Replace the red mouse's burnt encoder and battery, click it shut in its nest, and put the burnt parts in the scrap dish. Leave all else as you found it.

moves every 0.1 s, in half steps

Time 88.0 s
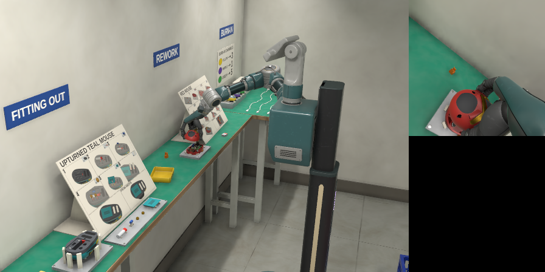C521 R491698771506600498406506534064t516504625i524585625m506579625r489543556l478542551e583628800

R485500397508498502500t496519499i500492500m500501500e430482477
R485502395508498502500t497516499i499492500e421484470
R485506395508498502500t498515500m500501500e419488465
R484520399506498502500t500513500e413496457
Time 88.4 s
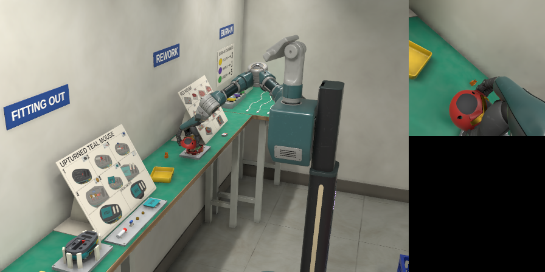C521 R487699749505600503406503533065t514503625i524586625m506581625r489543556l478542551e566625794

R485536410508498502500t500512500i499493500e415506456
R492560441508498502500e436524469
R498576472506498502500t500511500e458542481
R502566494m500501500e479540494
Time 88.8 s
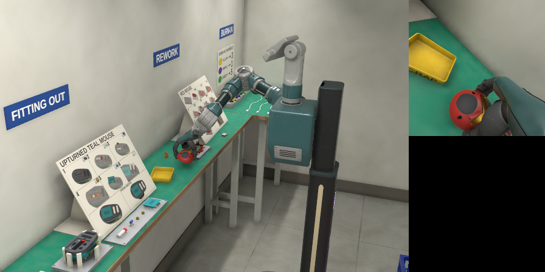C521 R485711737504600509405501532066t514503625i524586625m507582625r489543556l478542551e552629786

R501544498e488528497
R501520498t501511500i499494500e496514499
Rt501515500i499490500m499495500e501506502
hold
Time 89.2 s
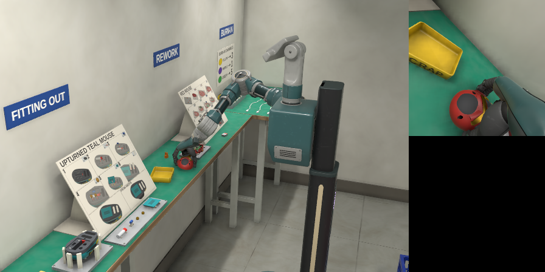C521 R485717737504600509405501532066t514503624i524586625m506582625r489543556l478542550e550633786

Rt501515500i499489500
R502500499t501511500i499492500m500498500
Rt500504500i500498500m501500500
Rt500499500i500501500m500501500
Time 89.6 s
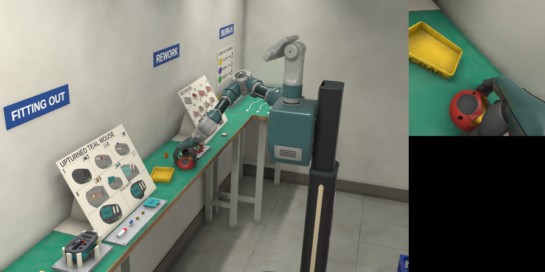C521 R485717737504600509405501532067t514502624i524586625m506581626r489543556l478542550e550633786

Ri500502500m500502500
Rt500499500i500502500m500503500
Rt500499500i500502500m500503500
Rt500495500i500507500m500507500r500499502l500499501
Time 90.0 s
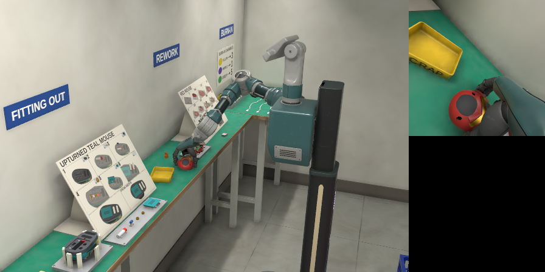C521 R485717737504600509405501532072t514500624i524589625m506584626r489543556l478542550e550633786

Rt501490500i500511501m500516500l501497503
Rt501489499i500514500m500520500r500498506l500499504
Ri499510499m500516500r500499504l501499503
Rm500508499l501499505
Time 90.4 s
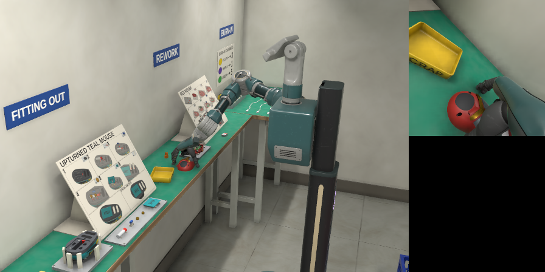C521 R485717737504600509405501532096t515488623i524605625m506605626r490541561l478540555e550633786

Rr500500502l501499504
R501494498499500502500i500501500l501500504
R500464506495502503500r500500502
R503434518491502503500r500500502e543470523
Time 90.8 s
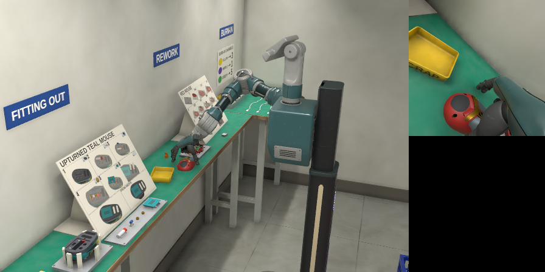C521 R485712738502600506405500533096t515488623i523606624m506607625r490541564l479539559e552632787

R512426531488502505500r500500502e562466531
R518438537488504505500r500500502
R513464525
R504486507498500499500
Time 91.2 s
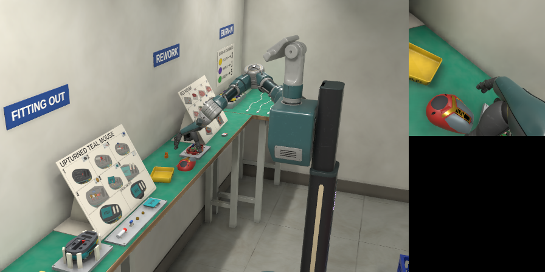C521 R487701744500600499406500534096t515488623i523606624m506607625r490541566l479539560e564626793

hold
R499500496500500500500
hold
hold
Ri499500500m500493501
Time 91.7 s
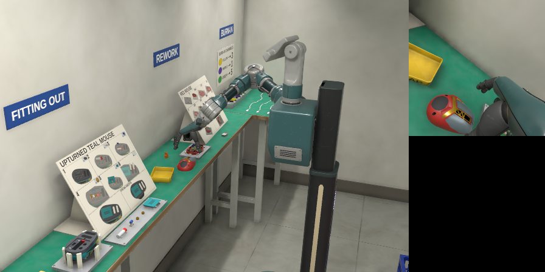C521 R487701744500600499406500534096t515488623i523606624m506606625r490541566l479539560e564626793

Ri496500500m498467495
Ri494500500m499445473
Ri493499500m500450456
Ri498500500m499473461
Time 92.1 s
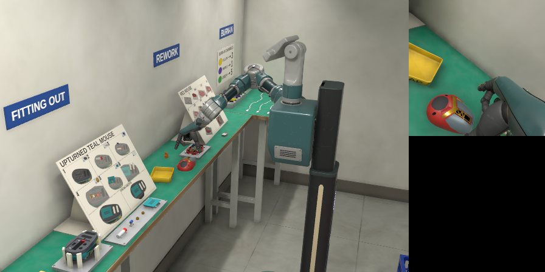C521 R487702744500600499406500534073t515488623i517605624m505547590r490541566l479539560e564626793

Ri498501499m500492481
Ri498500500m501498493
Ri498500500m501500495
hold
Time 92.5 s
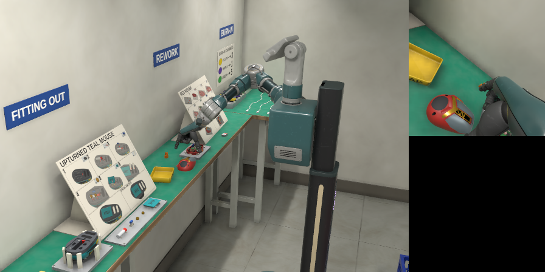C521 R487702744500600499406500534072t515488623i515606624m506543576r490541566l479539560e564626793

R503498503t500503501i500492502
R508496528t500508502i500489502m500500499
R515494555t500511501i500489501
R520494575t500512500i500489494e565508526
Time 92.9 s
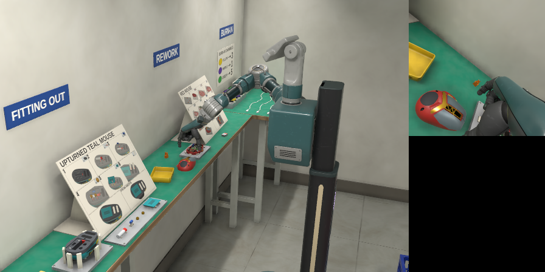C521 R489701752500600499406500534055t515498625i515593626m506543575r490541566l479539560e570627796

R521492583t500509498i500490490e576506527
R520490585t500509493i501489484e575508522
R520492587t500512485i501489487e570510517
R520494585t500510485i501489493
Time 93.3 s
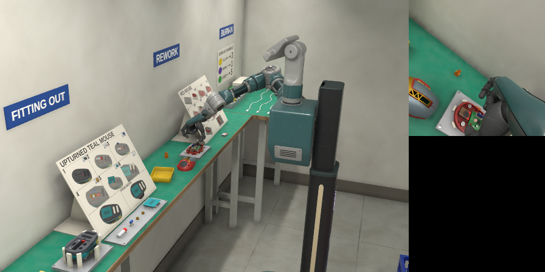C521 R493699771500600499406500534032t516513614i516576608m506543575r490541566l479539560e586629801

R523498584t501510489i501490498
R522508573t501511495i501489500
R520514560t501510498i500495500
R513512533t501510500i501495500
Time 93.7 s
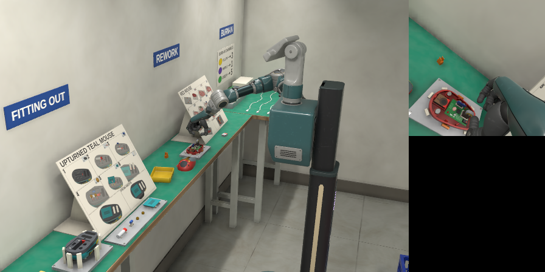C521 R497701786499600499406500534015t517525606i517566608m506543574r490541566l479539560e597633803

Ri501496500
R501498498t501506500
Rt500497499i500497499m500500499
Rt500497500i500499500m500501500
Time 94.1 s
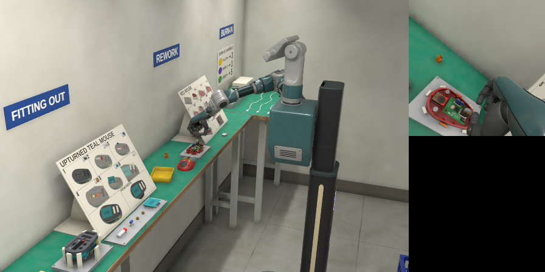C521 R497702786499600499406500534009t517529606i518562608m506543574r490541566l479539560e598634803

R501500498t500501500
R499516496m500500501
R499530496500498500500t500501499i500499499
R499532498t500503498i500496498m500500498r500500499l500500499
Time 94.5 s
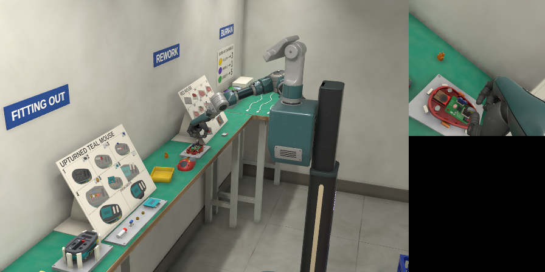C521 R497706786500600499406500533007t518531606i518561607m506543575r490541566l479539560e597634803

R501524498t500502500i499500500m500500499r500499500l500499500
R501512496t500501501i500501501l500500501
Rm500500501r500500501l500500501
hold
hold
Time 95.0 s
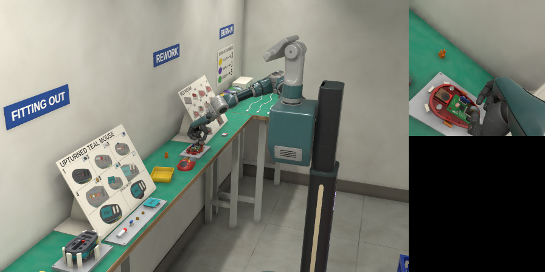C521 R497708786499600499406500533005t518532607i518561608m506544574r490540566l478539560e596635803

Rt500505500i500495500
hold
Ri501495500
Ri501495500
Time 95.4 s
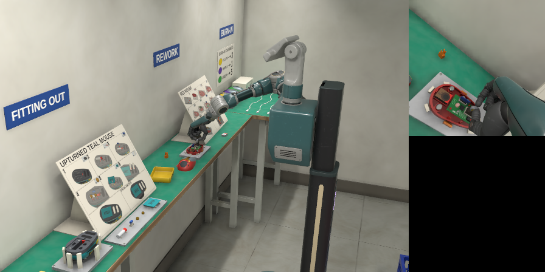C521 R497708786499600499406500533000t518537607i519556608m506544574r490540566l478539560e596635803

Rt500501500i501495500
Rt500497499i500499499
Rt500500498i500498498m500500499r500500498l501500498
Rt500502497i500498497m500500497r500500497l501500497
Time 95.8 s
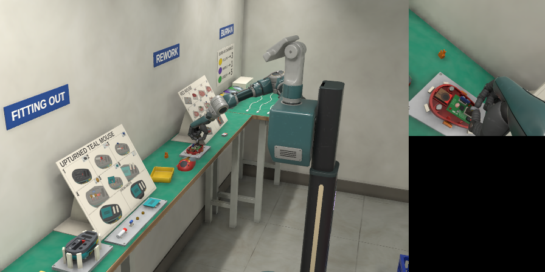C521 R497708786499600499406500533000t518535606i519554608m506544574r490540566l479539560e596635803

Ri500496498r500500497
Rt501503499m500500497r500500497l501500497
R502494499m500500497r500500497
R502484499501502498500m500500497r500500497l500500498
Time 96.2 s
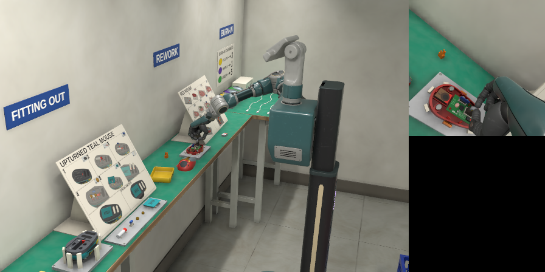C521 R497708786500600499406500534000t518536606i519554608m506544569r490540561l479539556e596635803

R491474502t500503499i501496498m500500497r500500497l500500498
R472464504502500501500m500500497r500501498l500501498
R445472511m500500497r500501498
R418492515t500504499m500501498l500501499
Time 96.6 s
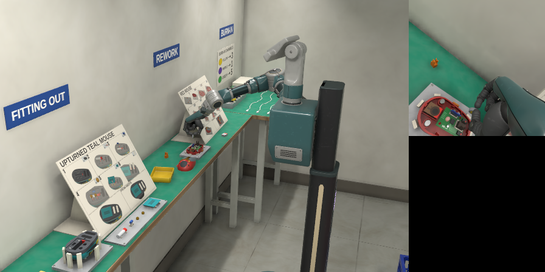C521 R489702788500600500406500534000t518536606i519553608m506544565r490541558l479540553e591633802

R408518516r500501499l500501499e407494483
R414542516e410506480
R440556511e432514482
R474564505
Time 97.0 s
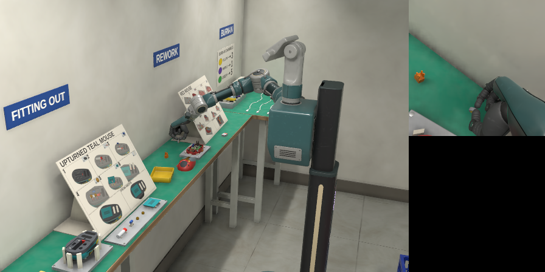C521 R472712792501600499406501534000t518536607i519553608m506545565r490541558l478541553e573633798

R496554499
R504536499
R502518499
hold
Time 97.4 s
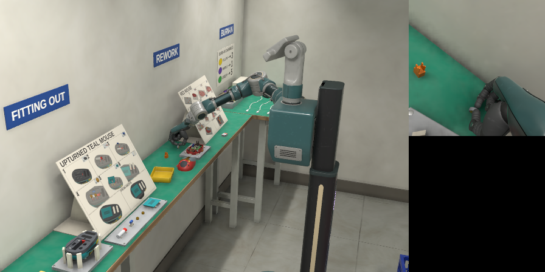C521 R472718792500600500406500534000t518536606i519554608m506545565r490541558l478541553e571637798

hold
Rt500503499i500497499
R503506497t500501500i500499500
Rt500499500i500501500
